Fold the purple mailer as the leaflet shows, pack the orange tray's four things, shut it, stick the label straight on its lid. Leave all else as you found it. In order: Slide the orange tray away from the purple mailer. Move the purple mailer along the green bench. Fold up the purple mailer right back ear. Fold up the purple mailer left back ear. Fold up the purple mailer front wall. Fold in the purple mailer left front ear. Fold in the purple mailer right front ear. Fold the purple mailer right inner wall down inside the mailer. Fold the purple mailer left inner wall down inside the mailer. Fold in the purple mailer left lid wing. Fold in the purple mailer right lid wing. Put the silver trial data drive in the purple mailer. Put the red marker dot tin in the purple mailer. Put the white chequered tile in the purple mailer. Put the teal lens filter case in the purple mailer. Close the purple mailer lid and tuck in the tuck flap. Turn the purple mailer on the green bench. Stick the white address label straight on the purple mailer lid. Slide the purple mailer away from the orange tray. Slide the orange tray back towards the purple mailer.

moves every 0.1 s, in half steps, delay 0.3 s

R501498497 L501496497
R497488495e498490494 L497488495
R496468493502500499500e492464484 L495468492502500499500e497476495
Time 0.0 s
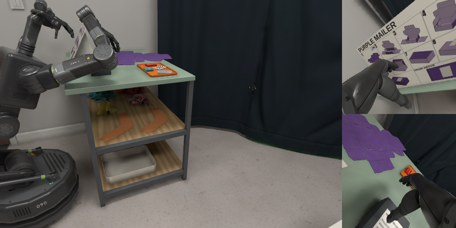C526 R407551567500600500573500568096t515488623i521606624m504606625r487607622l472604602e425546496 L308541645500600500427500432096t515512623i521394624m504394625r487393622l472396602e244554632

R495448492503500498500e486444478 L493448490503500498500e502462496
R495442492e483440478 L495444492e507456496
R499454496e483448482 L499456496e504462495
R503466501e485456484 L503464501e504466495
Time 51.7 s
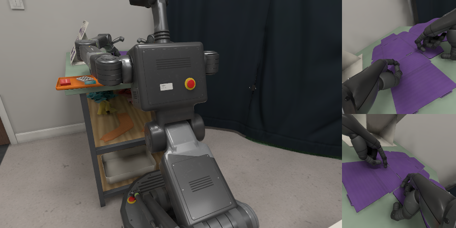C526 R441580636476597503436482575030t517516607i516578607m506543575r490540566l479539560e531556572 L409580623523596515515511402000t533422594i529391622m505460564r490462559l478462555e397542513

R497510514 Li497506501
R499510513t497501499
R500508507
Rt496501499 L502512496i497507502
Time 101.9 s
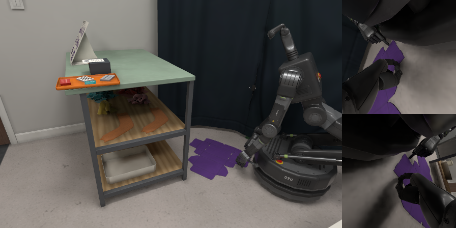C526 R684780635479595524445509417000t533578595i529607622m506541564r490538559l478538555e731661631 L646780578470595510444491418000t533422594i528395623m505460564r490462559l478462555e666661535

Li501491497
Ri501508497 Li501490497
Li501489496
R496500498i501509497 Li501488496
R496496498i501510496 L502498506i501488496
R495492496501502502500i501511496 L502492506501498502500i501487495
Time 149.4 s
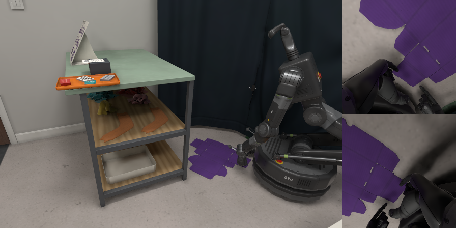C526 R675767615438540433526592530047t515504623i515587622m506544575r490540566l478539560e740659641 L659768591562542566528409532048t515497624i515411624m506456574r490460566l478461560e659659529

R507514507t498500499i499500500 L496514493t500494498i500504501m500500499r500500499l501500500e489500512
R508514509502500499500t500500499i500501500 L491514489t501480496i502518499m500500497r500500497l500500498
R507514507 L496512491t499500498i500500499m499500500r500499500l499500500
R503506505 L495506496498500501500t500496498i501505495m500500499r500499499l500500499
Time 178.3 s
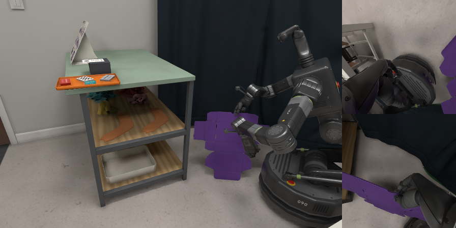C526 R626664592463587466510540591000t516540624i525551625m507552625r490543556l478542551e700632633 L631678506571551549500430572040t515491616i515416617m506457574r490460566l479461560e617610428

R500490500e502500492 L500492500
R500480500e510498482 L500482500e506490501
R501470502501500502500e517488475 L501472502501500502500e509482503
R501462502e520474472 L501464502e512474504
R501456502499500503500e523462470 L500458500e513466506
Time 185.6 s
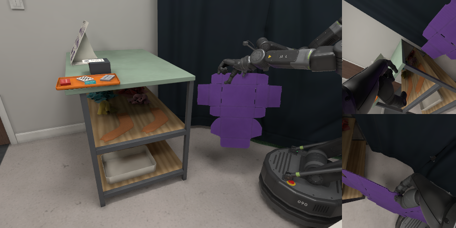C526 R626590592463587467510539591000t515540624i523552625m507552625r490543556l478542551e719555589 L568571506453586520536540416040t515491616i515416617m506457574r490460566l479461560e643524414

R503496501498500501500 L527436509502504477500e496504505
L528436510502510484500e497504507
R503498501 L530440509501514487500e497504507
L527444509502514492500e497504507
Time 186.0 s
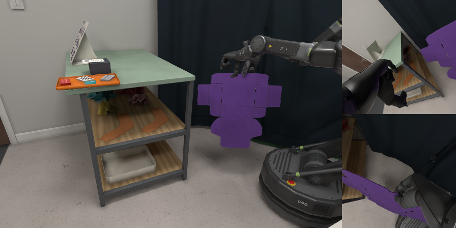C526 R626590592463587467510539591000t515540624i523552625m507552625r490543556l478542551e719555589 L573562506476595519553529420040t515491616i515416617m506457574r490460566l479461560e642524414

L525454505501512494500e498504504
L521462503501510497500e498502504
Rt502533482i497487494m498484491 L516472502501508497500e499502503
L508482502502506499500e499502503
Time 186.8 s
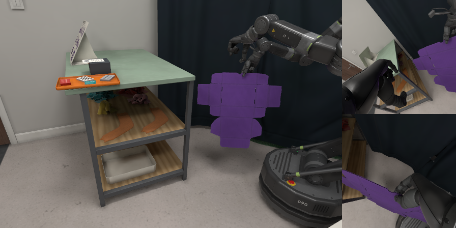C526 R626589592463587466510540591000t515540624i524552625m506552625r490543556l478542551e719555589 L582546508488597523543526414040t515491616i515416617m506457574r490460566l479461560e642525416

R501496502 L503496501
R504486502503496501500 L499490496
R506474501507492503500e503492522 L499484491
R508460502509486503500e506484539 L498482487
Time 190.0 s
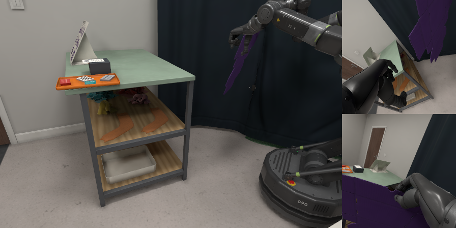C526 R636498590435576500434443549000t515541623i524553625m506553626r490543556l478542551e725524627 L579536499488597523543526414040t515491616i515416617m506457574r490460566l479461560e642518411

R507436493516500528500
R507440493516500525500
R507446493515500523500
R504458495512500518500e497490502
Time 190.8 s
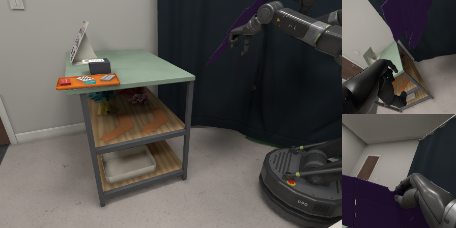C526 R637473587414548515458415533000t515541623i524553625m507553626r490543556l478542551e721519627 L579536499488597523543526414040t515491616i515416617m506457574r490460566l479461560e642518411

hold
R503498501
hold
hold
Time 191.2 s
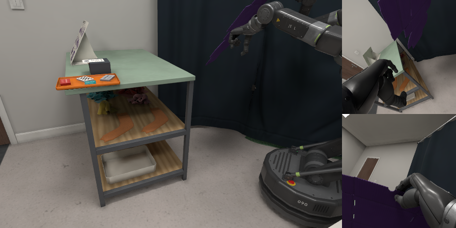C526 R637472587413546515460414532000t515541623i524553625m507553626r490543556l478542551e721518627 L579536499488597523543526414040t515491616i515416617m506457574r490460566l479461560e642518411

hold
hold
R504490502502500503500 L504496502
R504482502504500507500
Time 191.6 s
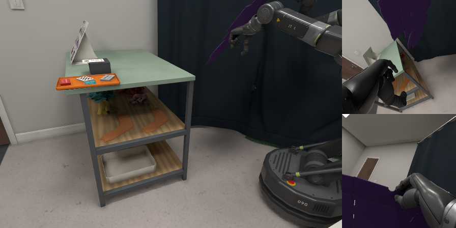C526 R637472586413546515460414532000t515541623i524553625m507553626r490543556l478542551e721518627 L579536499488597523543526414040t515491616i515416617m506457574r490460566l479461560e642518411

R504478502505502508500
R503478501505500508500
R502478499504500507500t503530484m498481488
R503480501504500507500
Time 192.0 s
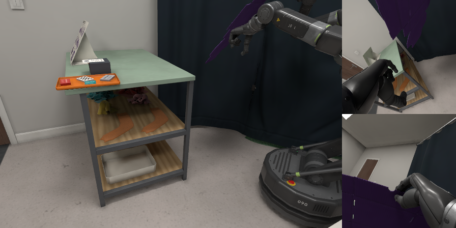C526 R637470587411543516463412531000t515541623i524553625m507553626r490543556l478542551e721518627 L580535499488597523543526414040t515491616i515416617m506457574r490460566l479461560e642518411

R506486501
R504494502
hold
hold
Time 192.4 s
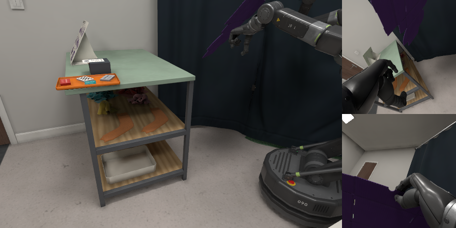C526 R637465587410539518466410528000t515541623i524553626m506553626r490543556l478542551e720517627 L580536499488597523543526414040t515491616i515416617m506457574r490460566l479461560e642518411

hold
B506504499
B515511497
L496502501 B526519495
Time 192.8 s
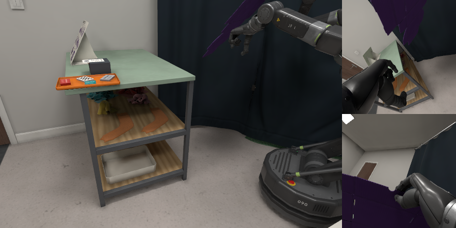C526 R637465587410539518467410528000t515541623i524554626m506553626r490543556l478542551e720517627 L580535499488597523543526414040t515491616i515416617m506457574r490460566l479461560e642518411

R488502500500500500500 B536526493
R486504500 B543532491
B548535490
B551536490
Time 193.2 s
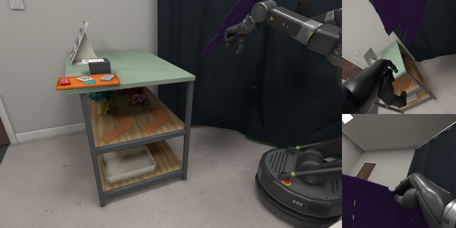C526 R630465587410539519467410528000t515541623i524554626m506553626r490543556l478542551e714517627 L571535500488596523542526413040t515491616i515416617m506457574r490460566l479461560e634518411

B550536490
B547534490
B542531491
B535525493
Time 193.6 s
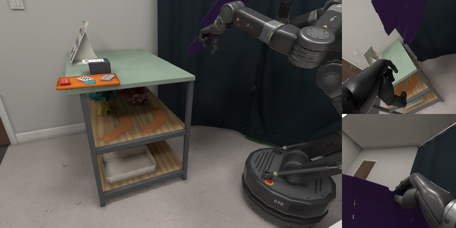C526 R605466589410539521468410529000t515541623i524554626m506553626r490543556l478542551e692517626 L544536504489597524540526412040t515491616i515416617m506457574r490460566l479461560e607518413

B526519495
Rt503529485i496485493m498481487 B515511497
B505505498
B502505497
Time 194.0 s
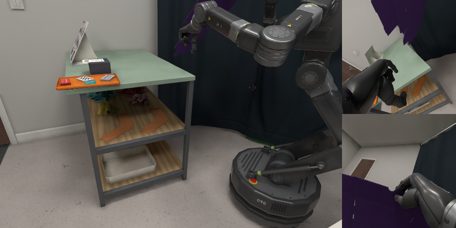C526 R585466591411539523468410530000t515541623i524554626m506553626r490543556l478542551e673517627 L522536508490597524538526411040t515491616i515416617m506457574r490460566l479461560e581518415

Ri497483492 B504513494
B508522490
B511530486
Rt502529485i500479490m498483489 B515537483
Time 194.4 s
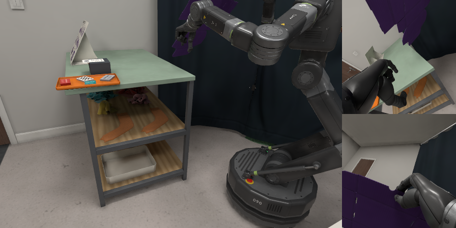C526 R584465592411538524469410530000t515541623i522554626m507552625r490543556l478542551e669517626 L520535509489596524536526411040t515491616i515416617m506457574r490460566l479461560e575518415

B517544480
B518548478
Rt500530485i497483492 B520553476
Ri497485493m498482489 B522557474
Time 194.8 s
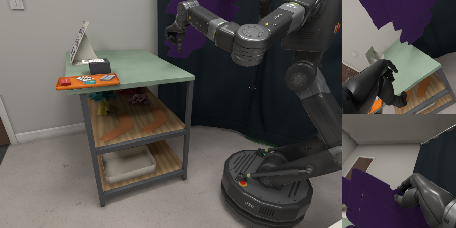C526 R574465587412539528470410532000t516541623i521555626m506551624r490543556l478542551e661517619 L506536507491597525533526409040t515491616i515416617m506457574r490460566l479461560e560518412

Ri497484493 B523559472
Rt500529485i498481491 B524561472
Ri496484492 B524562472
Ri498482492m498482488 B524561472
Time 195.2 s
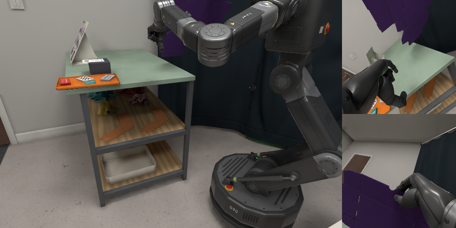C526 R559465581415539535473410534000t516541623i523555626m506552625r490543556l478542551e649517607 L485535507493596525526526407040t515491616i515416617m506457574r490460566l479461560e533518408

B523559472
B522556474
Ri499481491 B520552476
B518547478
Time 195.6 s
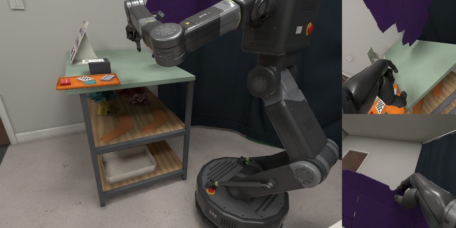C526 R540465576418539542476410536000t515541623i521555626m506552625r490543556l478542551e633517594 L460536508495596526518526405040t515491616i515416617m506457574r490460566l479461560e500518406

B516541481
Rt499529486i500479490 B513535484
B511529487
B508521490
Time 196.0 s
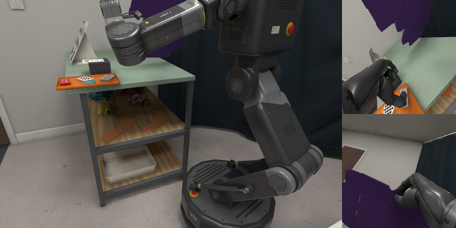C526 R525466573421539548478410538000t515541623i519555625m506551625r490543556l478542551e619517584 L441536511497597526511526404040t515491616i515416617m506457574r490460566l479461560e472518406

Rt499529485i498482492 B504512494
Ri498484493m498483489 B501506497
Ri497485494 B498509494
Ri496489495m498481488 B493520484
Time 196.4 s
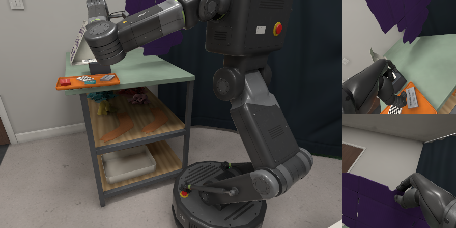C526 R517466572423539550479410538000t515541624i522554625m506551625r490543556l478542551e610517579 L431536513498597526508526404040t515491616i515416617m506457574r490460566l479461560e456518407

Ri497487494 B489533473
B487544466
B485550462
Ri496488495 B484553460
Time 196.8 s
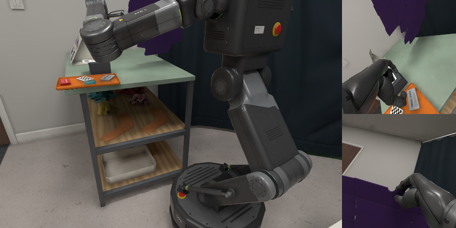C526 R519466571424539553482410540000t514541623i524553626m506553626r490543556l478542551e609517574 L430535514498597526504526403040t515491616i515416617m506457574r490460566l479461560e451518406

B485550461
B488542467
Rt500528486i497485494 B490531475
B494518485
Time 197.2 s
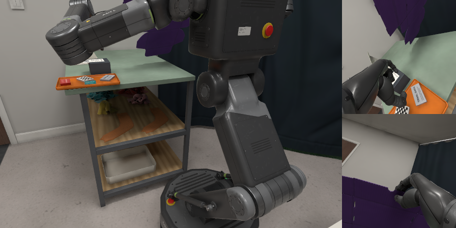C526 R514465557431539561485410541000t514541623i524554626m506553626r490543556l478542551e607517554 L420536511502596526493526404040t515491616i515416617m506457574r490460566l479461560e432518404

hold
Ri496488495
hold
hold
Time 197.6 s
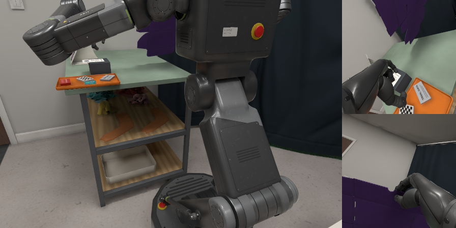C526 R513465551435539566488410542000t514541623i525553626m506553626r490543556l478542551e605517539 L416536512504596526487526404040t515491616i515416617m506457574r490460566l479461560e418518404

hold
Ri496487494
hold
hold
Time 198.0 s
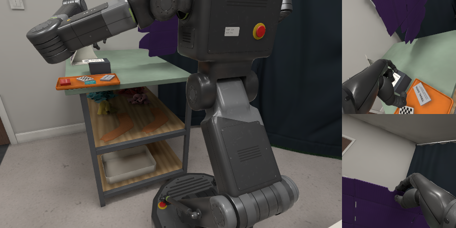C526 R514466552435539566488410542000t514541623i525553626m506553626r490543556l478542551e605517539 L417536513503597526487526404040t515491616i515416617m506457574r490460566l479461560e418518404

hold
Ri496486493
hold
R496500505
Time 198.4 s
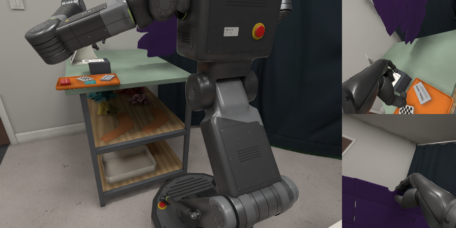C526 R513466552435539565488410542000t514541623i524554626m506553626r490543556l478542551e604517539 L416536512503597526487526404040t515491616i515416617m506457574r490460566l479461560e418518404

R491504515t501528486i497483492
R484508527501498502500
R478510536
R471514543501498502500i499479490
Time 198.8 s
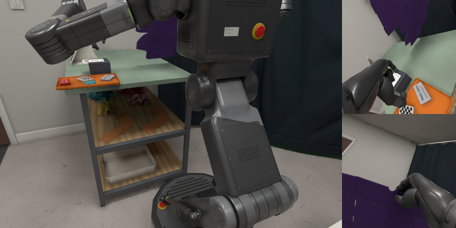C526 R512466553435539566488410542000t514541623i522554625m506552626r490543556l478542551e604517539 L416536512504597526487526404040t515491616i515416617m506457574r490460566l479461560e418518404

R466516546499498503500
R465518549499498503500i499480491m499482488e489508498
R467520548501496502500i497486494
R469524544i497489495
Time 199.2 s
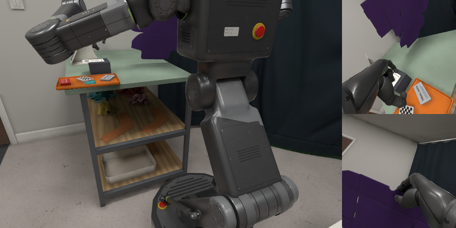C526 R506469561434539564488410542000t514541623i522554625m506552625r490543556l478542551e603520538 L416536512503597526487526404040t515491616i515416617m506457574r490460566l479461560e418518404

R473532539501498502500
R482544527501498502500
R495556511502498503500
R510560482e520546475
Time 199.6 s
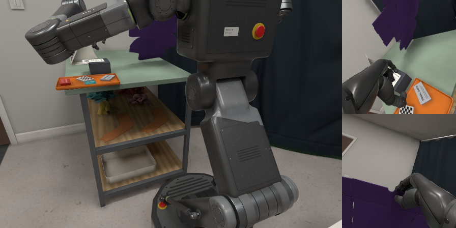C526 R498474571433539563488410542000t514541624i525553625m506552626r490543556l478542551e600522538 L416536512503597526487526404040t515491616i515416617m506457574r490460566l479461560e418518404

R522558457502500503500
R526560442
R526564442503500501500
R526564445503500501500
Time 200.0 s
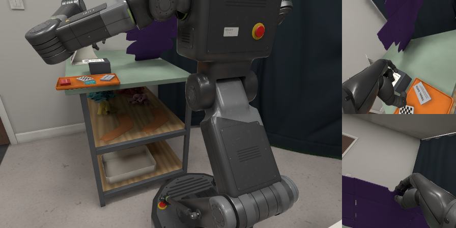C526 R497486571431537563488409541000t514541624i525553625m506552626r490543556l478542551e602530533 L416536513504597526487526404040t515491616i515416617m506457574r490460566l479461560e418518404

R524568446504500502500e534550449
R522568450
R521570452503500501500
R522574454503500501500
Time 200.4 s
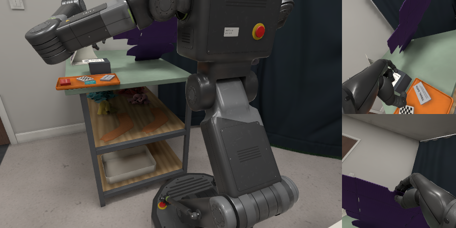C526 R503500559431535563489409539000t514541624i525553625m506552625r490543556l478542551e608542524 L416536512504597526487526404040t515491616i515416617m506457574r490460566l479461560e418518404

R521574455504500502500e535538436
R519576459
R518578462503500501500
R516580466503500501500
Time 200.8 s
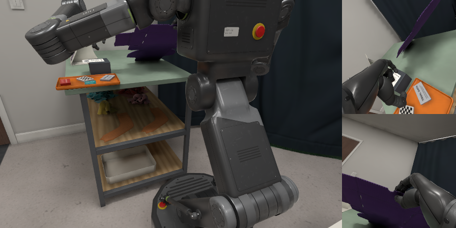C526 R507517547431532564491407537000t514540624i525552625m506552625r490543556l478542551e617554508 L416536512504596526487526404040t515491616i515416617m506457574r490460566l479461560e418518404

R514580467e528516448
R515582471503500501500e526508459
R514584474504500502500t502530485i496489495e522506464
R511584476e515506471
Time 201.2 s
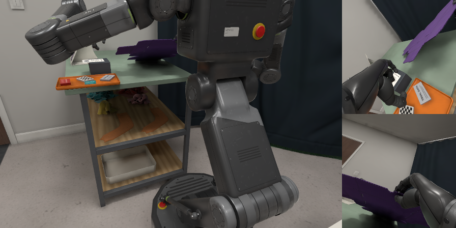C526 R510532540431531565491407535000t514540624i525552625m506552625r490543556l478542551e622558498 L416536512504596526487526404040t515491616i515416617m506457574r490460566l479461560e418518404

R510584479503500501500e508504480
R511580483503500501500
R508570487t503530485i497488494m499481487
R505558489501500502500
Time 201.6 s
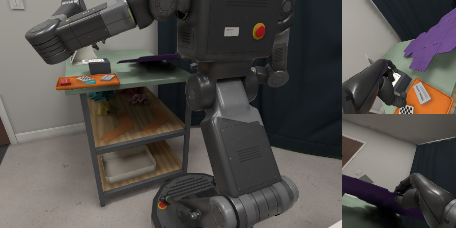C526 R513550535430529566492406533000t513540624i523552625m506552625r490543556l478542551e627560490 L416536512503596526487526404040t515491616i515416617m506457574r490460566l479461560e418518404

R504542495
R502524499
Rt504531485i497490496
hold
